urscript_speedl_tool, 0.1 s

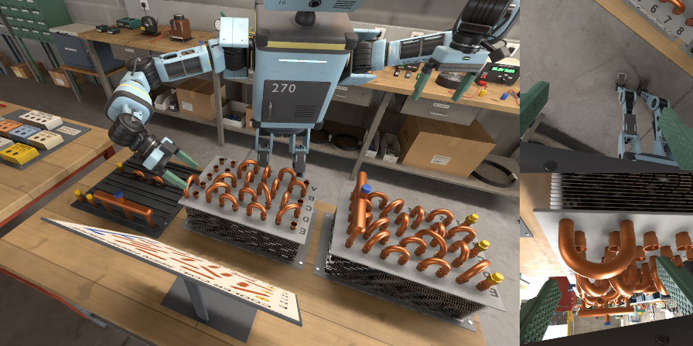R -197 506 538, 75 65 -12, 6 11 99, 96. L 508 265 637, 0 100 0, -100 0 -4, 110. Base. Camera 705, 3 67 74, 100 -5 0

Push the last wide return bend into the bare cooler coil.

speedl(in_tool([-0.020, -0.002, -0.005, -0.28, 0.30, -0.44]), a=5) # right
rq_move(33) # right
speedl(in_tool([0.000, 0.000, 0.000, 0.00, 0.00, 0.00]), a=5) # left
rq_move(0) # left
set_base([0.000, 0.000, 0.00])
